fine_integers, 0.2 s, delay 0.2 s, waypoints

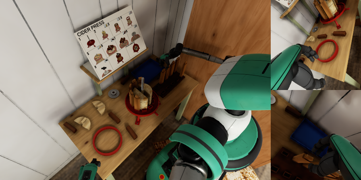R 542 -333 233, -14 -1 -99, 99 0 -14, 31, tips 15 24 125, 24 70 126, 6 70 125, -10 41 66, -21 39 60. L 302 500 261, 9 -8 -99, -68 72 -12, 58, tips 15 -10 124, 24 -83 125, 6 -83 125, -10 -40 66, -21 -39 60. Base. Camera 38 474 1168, 43 -42 -80, -71 -71 -1
54227,-33283,23349,-21528,-21545,1669,3100,1541,2376,12492,2385,6967,12604,646,6984,12543,-991,4055,6640,-2097,3874,6002,30156,49960,26071,-11431,28677,-1617,5760,1478,-1047,12433,2398,-8340,12547,615,-8276,12501,-991,-4016,6588,-2113,-3936,5954,0,0,0

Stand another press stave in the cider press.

54418,-33106,20777,-21531,-21577,1670,3096,1552,2299,12489,2386,6955,12603,643,6989,12540,-995,4071,6606,-2165,3971,5877,30159,49951,26074,-11429,28678,-1619,5780,1470,-1060,12433,2400,-8327,12548,610,-8260,12498,-1001,-3995,6553,-2122,-3933,5935,7,12,9
